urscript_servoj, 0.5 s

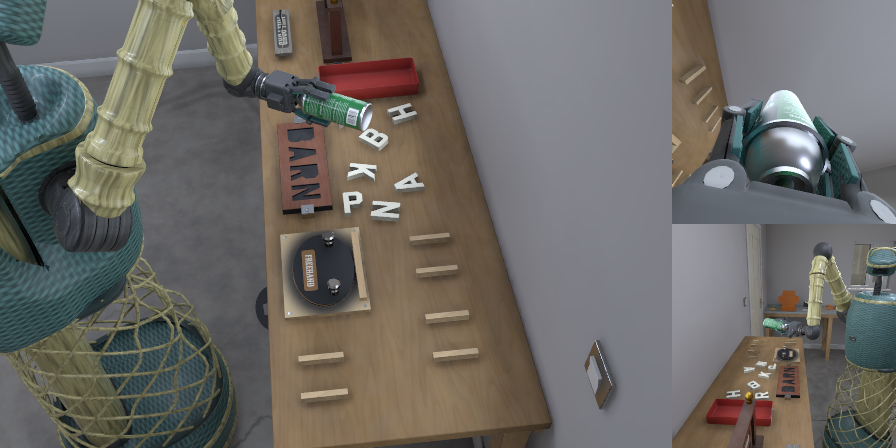R joints 146 -7 29 126 -97 -99 68, 647 -166 322, 52 -85 0, 1 0 100, 64. Torso joints 657. Camera 7 -1323 1470, 31 56 -77, 85 -53 -4
servoj([2.5416, -0.1189, 0.5070, 2.1976, -1.6925, -1.7206, 1.1886])
rq_move(109)
set_torso([0.657])

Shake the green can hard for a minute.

servoj([2.5276, -0.0542, 0.3918, 2.1752, -1.8128, -1.6671, 1.1618])
rq_move(131)
